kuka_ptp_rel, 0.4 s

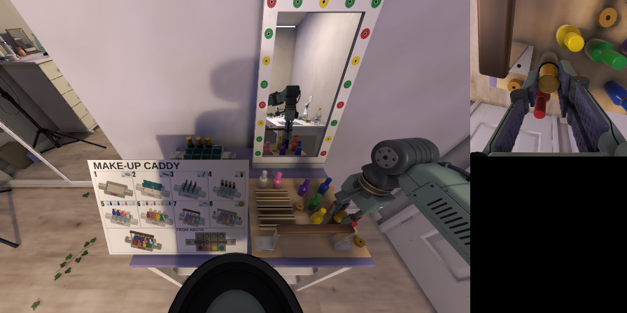R joints 116 99 -78 122 104 -95 82, 459 -324 98, 0 -1 -100, 97 25 0, 23. Torso joints 601. Base. Camera 238 0 555, 72 0 -70, 1 -100 0

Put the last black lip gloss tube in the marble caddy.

PTP_REL {A1 -0.20, A2 3.36, A3 4.60, A4 -2.54, A5 5.03, A6 -2.69, A7 -0.83}
GRIP(18.6)
